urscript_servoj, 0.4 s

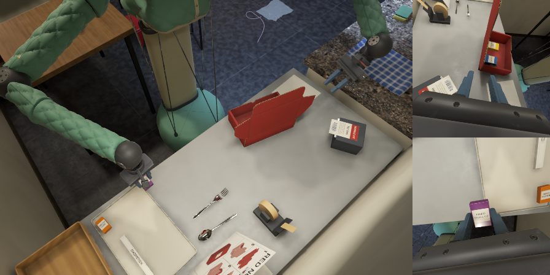R joints 51 71 -63 104 75 -82 17, 694 -526 130, 1 -1 -100, 23 -97 1, 40. L joints 73 56 -81 91 124 -69 -75, 804 278 237, -13 -69 -71, -99 16 2, 35. Torso joints 831. Base. Camera 1205 -505 1151, -45 23 -86, 54 84 -5
servoj([0.8903, 1.2454, -1.1003, 1.8153, 1.3137, -1.4339, 0.3045]) # right
rq_move(163) # right
servoj([1.2822, 0.9817, -1.4223, 1.5805, 2.1692, -1.2101, -1.3105]) # left
rq_move(175) # left
set_torso([0.831])
set_base([0.000, 0.000, 0.0000])

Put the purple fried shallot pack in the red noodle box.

servoj([0.8942, 1.1459, -1.1092, 1.9712, 1.2569, -1.5127, 0.6803]) # right
rq_move(172) # right
servoj([1.2830, 0.9813, -1.4224, 1.5807, 2.1690, -1.2105, -1.3096]) # left
set_base([0.000, 0.000, -0.0007])
